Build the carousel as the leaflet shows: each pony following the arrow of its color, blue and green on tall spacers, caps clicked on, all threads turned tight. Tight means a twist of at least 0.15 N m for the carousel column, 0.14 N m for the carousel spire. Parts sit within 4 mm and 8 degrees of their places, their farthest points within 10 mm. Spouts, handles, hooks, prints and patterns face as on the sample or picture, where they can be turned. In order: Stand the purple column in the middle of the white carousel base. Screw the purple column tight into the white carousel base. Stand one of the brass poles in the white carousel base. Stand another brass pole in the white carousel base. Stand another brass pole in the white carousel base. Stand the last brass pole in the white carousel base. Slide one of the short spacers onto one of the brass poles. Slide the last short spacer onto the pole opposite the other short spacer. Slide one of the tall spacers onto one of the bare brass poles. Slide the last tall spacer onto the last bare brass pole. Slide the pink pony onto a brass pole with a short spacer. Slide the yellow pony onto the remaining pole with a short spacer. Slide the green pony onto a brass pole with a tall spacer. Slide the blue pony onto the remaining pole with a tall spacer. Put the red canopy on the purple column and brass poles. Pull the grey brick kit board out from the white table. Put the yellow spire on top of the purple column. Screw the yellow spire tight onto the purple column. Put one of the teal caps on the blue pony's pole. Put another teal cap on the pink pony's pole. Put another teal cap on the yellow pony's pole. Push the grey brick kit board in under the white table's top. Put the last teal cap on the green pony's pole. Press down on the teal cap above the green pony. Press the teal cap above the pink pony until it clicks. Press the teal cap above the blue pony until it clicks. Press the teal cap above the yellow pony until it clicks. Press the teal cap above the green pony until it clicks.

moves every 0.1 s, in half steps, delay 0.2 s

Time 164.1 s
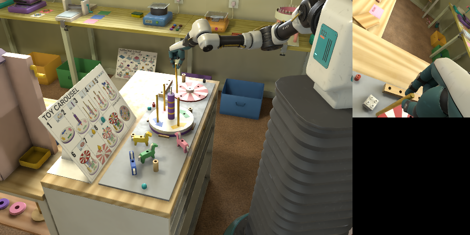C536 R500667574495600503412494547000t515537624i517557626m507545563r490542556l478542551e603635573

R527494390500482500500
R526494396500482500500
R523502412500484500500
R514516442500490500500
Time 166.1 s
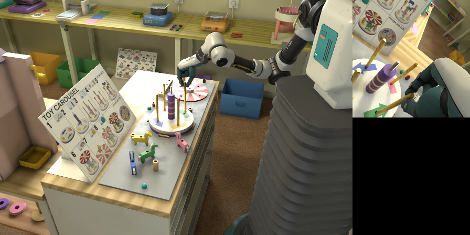C536 R508670542495600502404494529000t516537624i517557626m507545563r490543556l478542551e606657546

R493502500
R493502500
hold
R499498498
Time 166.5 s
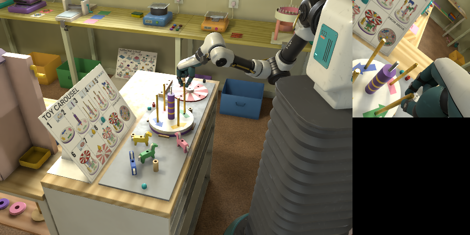C536 R507671542495600502404494529000t516537624i517557626m507545563r490543556l478542551e605657546

R499498498
hold
hold
R501496497
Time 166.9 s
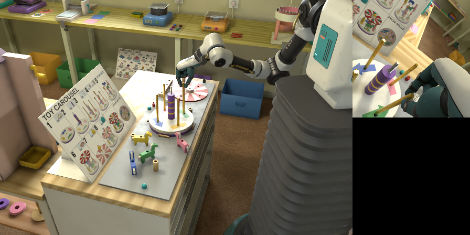C536 R506672543495600502404494529000t516537624i517557626m507545563r490543556l478542551e605657546

R503496498
hold
hold
R502498499
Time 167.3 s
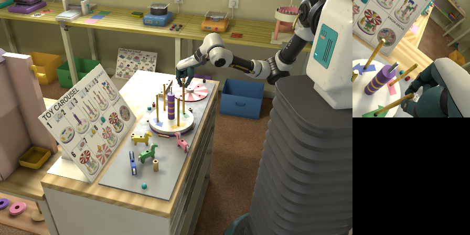C536 R506671543495600502404494529000t516537624i517557626m507545563r490543556l478542551e605657546

hold
hold
hold
R501498497
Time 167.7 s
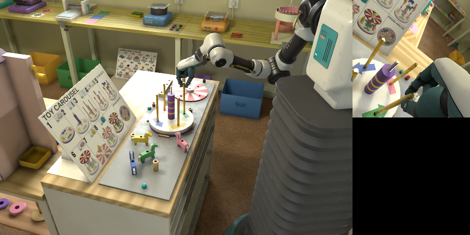C536 R507672543495600502404494529000t516537624i517557626m507545563r490543556l478542551e605657547

hold
R502502496
R501504497
R501504497
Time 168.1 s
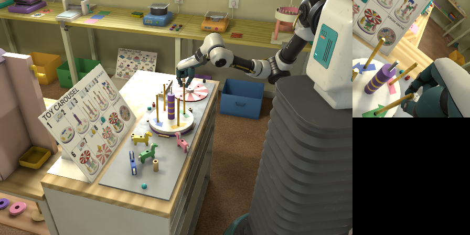C536 R507672543495600502404494529000t516537624i517557626m507545563r490543556l478542551e606657547

R501502497
R502504499
R502506499
R501508497501500502500
